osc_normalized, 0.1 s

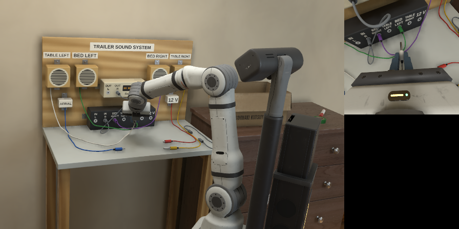R 560 -237 90, 36 -60 -71, -86 -51 0, 12. Base. Camera -257 1293 686, 37 -88 -31, -91 -41 9

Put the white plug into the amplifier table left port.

[0.058, -0.044, -0.034, 0.005, 0.003, 0.095, 1.00, 0.000, 0.000, 0.000]
